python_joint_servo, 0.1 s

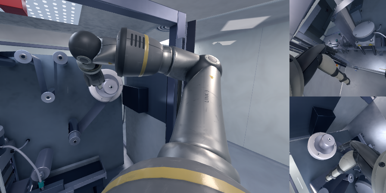R joints 28 125 -1 121 -111 87 53, 373 -523 1552, 74 -66 13, -19 -39 -90, 81, tips 13 -11 103, 20 89 104, 6 90 105, -8 34 56, -18 33 50. L joints 142 1 -93 54 -76 97 -127, 490 -64 1620, 0 0 -100, -100 0 0, 81, tips 13 10 103, 18 -89 104, 3 -89 105, -11 -90 102, -24 -88 86. Torso joints 391. Camera 60 -90 1551, 23 -96 -18, -97 -23 0
right.servo_j([0.486, 2.182, -0.021, 2.119, -1.931, 1.515, 0.920])
right.gripper.move(0.081)
right.move_thumb(0.013, -0.011, 0.103)
right.move_index(0.020, 0.089, 0.104)
right.move_middle(0.006, 0.090, 0.105)
right.move_ring(-0.008, 0.034, 0.056)
right.move_little(-0.018, 0.033, 0.050)
left.servo_j([2.483, 0.024, -1.626, 0.934, -1.326, 1.690, -2.222])
left.gripper.move(0.081)
left.move_thumb(0.013, 0.010, 0.103)
left.move_index(0.018, -0.089, 0.104)
left.move_middle(0.003, -0.089, 0.105)
left.move_ring(-0.011, -0.090, 0.102)
left.move_little(-0.024, -0.088, 0.086)
torso.move(0.391)

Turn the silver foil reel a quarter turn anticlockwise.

finish()
